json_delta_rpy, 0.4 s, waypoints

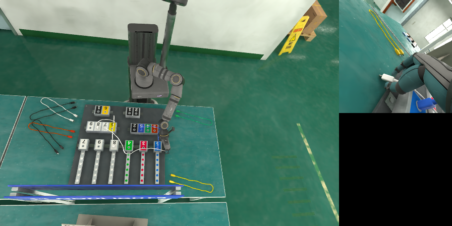R 599 125 16, 21 3 -98, 97 8 21, 11, tips 13 23 105, 13 56 105, 5 37 62. Base. Camera 973 -115 1366, -44 20 -88, 14 98 15

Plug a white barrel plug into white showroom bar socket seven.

{"arm": {"position": {"x": -1.5, "y": 0.0, "z": 2.5}, "rotation": {"roll": -3.8, "pitch": -10.5, "yaw": 10.8}, "thumb": {"thumb_x": 0.1, "thumb_y": 0.1, "thumb_z": 0.0}, "index": {"index_x": -0.1, "index_y": 0.1, "index_z": 0.0}, "middle": {"middle_x": 0.0, "middle_y": 0.0, "middle_z": 0.1}}, "base": {"forward": -0.1, "left": 0.1, "turn_left": 0.0}}
